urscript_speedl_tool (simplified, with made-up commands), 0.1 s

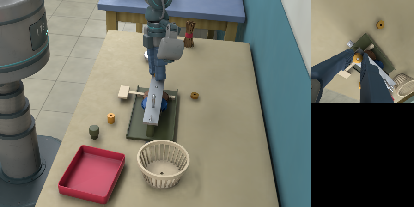R 50 691 1060, 8 98 -18, 41 -20 -89, 24. Camera 771, 3 60 80, 100 -5 0

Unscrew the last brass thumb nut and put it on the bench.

speedl(in_tool([0.014, 0.007, 0.001, 0.00, 0.30, -1.45]), a=5)
rq_move(254)
